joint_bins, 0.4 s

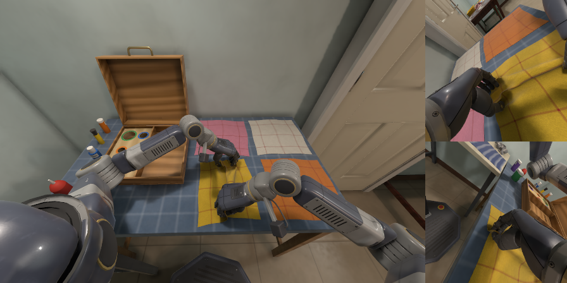R joints 37 56 -86 116 77 -73 -29, 295 12 15, 0 2 -100, -21 98 2, 0, tips 17 50 120, 23 62 125, 5 58 125, -13 54 122, -28 56 109. L joints 42 61 -78 94 76 -66 -24, 484 59 15, 1 -3 -100, -37 93 -4, 39, tips 15 -22 124, 21 -75 125, 4 -76 125, -13 -74 122, -28 -77 110. Torso joints 471. Base. Head 14 46. Camera 111 20 534, 67 17 -72, 25 -97 0

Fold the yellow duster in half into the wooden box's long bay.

128 128 128 128 128 128 128 1 128 128 128 128 128 128 128 128 128 128 128 128 128 128 128 131 124 128 129 129 132 124 127 128 130 129 128 129 128 128 129 128 128 128 128 128 128 128 128 128 128 128 128 128
